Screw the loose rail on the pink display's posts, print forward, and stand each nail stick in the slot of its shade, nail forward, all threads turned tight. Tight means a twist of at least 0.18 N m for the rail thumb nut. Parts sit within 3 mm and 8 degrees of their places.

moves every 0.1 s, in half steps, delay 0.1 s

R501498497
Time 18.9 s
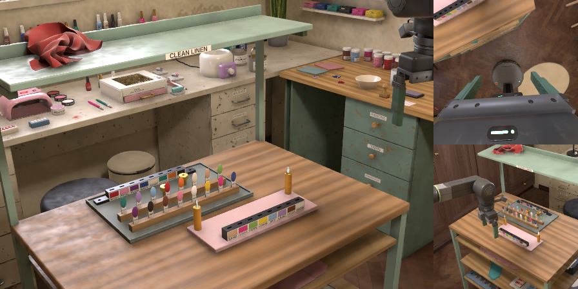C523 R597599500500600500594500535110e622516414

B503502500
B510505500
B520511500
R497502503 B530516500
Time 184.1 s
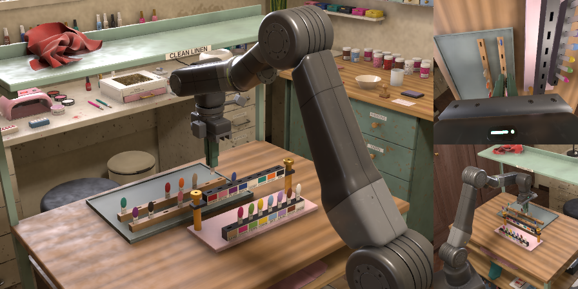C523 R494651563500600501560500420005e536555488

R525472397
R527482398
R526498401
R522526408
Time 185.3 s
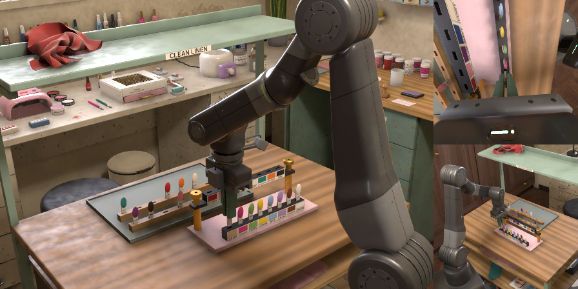C523 R504663521500600500560500420005e547544466

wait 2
R502500499
R502502499
R502506499
R502508499
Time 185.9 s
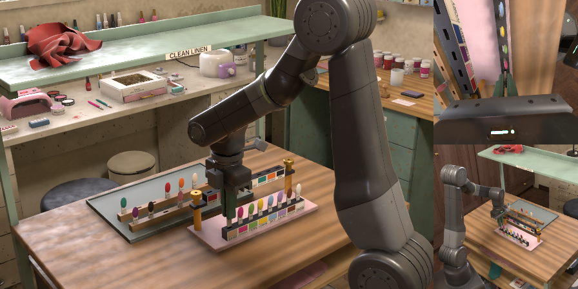C523 R503664521500600500560500420005e546544466

R502510499
R501510497
R502510499
R500510500
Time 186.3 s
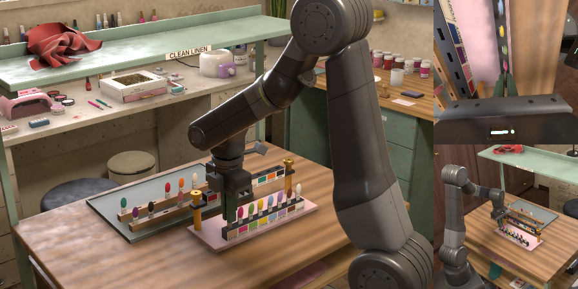C523 R503666521500600500560500420005e545544467

R500510500
R502508499
R502504499
R502502499501502502514
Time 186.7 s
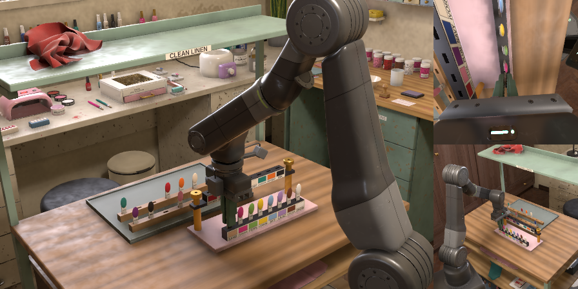C523 R503668521500600500560500420005e544545468

hold
R501500497500500500500
hold
hold
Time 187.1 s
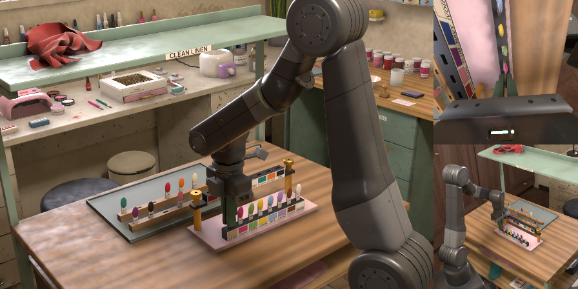C523 R503668521500600500559500419005e544545468

hold
R502498499
hold
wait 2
R502474499
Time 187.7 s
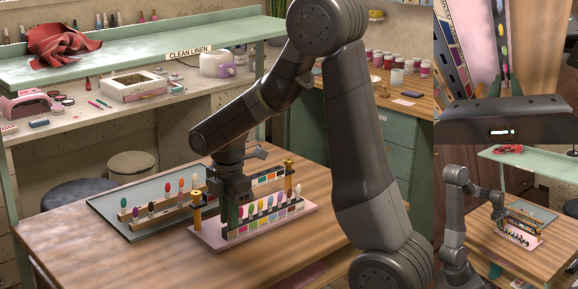C523 R503668521500600500559500419019e544545468

R502446499
R500434500
R492436503
R476446510
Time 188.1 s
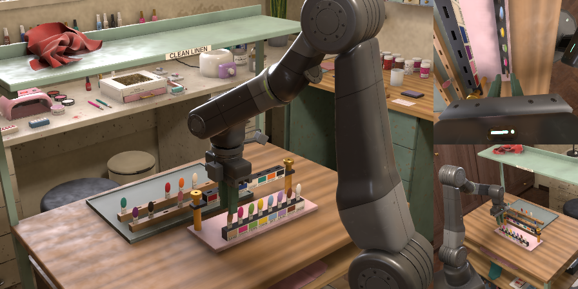C523 R503658521500600500559500419019e549543464

R457456517
R435470526
R418480534
R411492536
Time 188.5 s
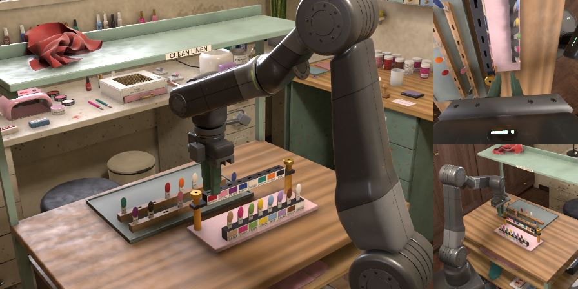C523 R492649526500600500559500419019e547543465

R409502537
R407514537500498500500
R409522537
R418530534
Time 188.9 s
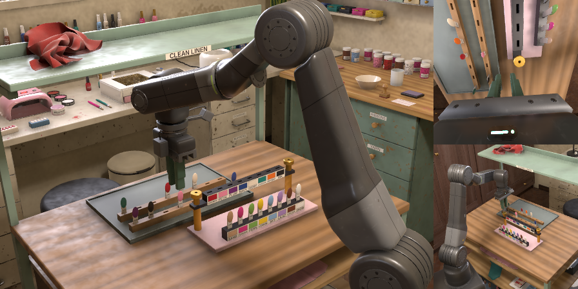C523 R471651534501600500560499420019e532551474

R430536530
R450538521
R470534512
R489522504
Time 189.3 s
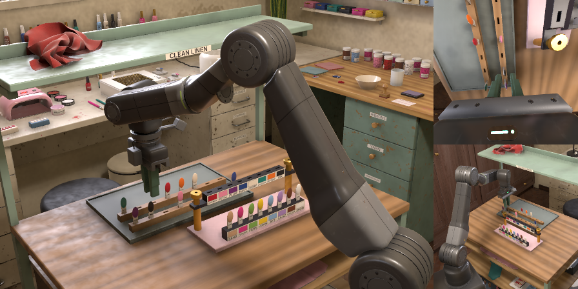C523 R457659540501600500560499420019e518560481

R498514501
R502506499
R504502499
R504500499
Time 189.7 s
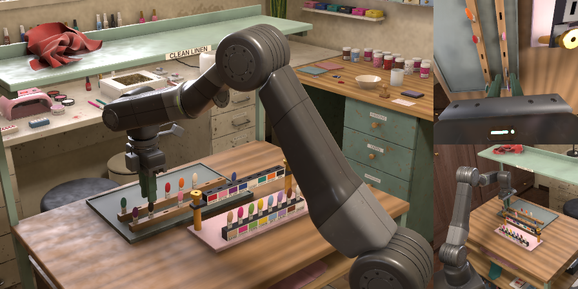C523 R456662540500600500560500420019e516562482

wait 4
R504498499
hold
hold
hold
R503510497
R503524497
